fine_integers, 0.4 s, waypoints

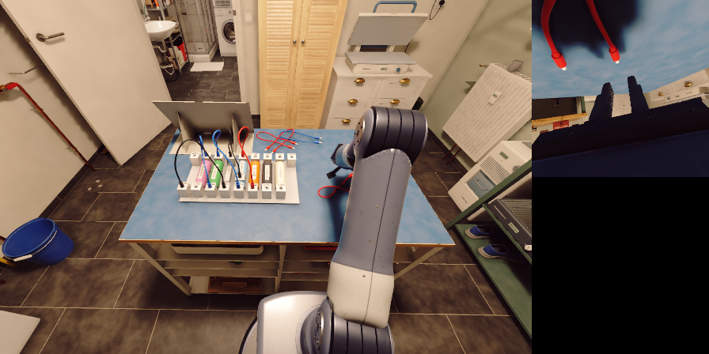R 656 -218 70, 48 -52 -71, 72 69 -1, 25. Base. Camera 21 154 692, 68 1 -74, 2 -100 0
65574,-21767,7012,9364,21997,-4047,2456,0,0,0

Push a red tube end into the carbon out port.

60654,-24089,8300,12412,21227,-4929,2456,-2,18,0
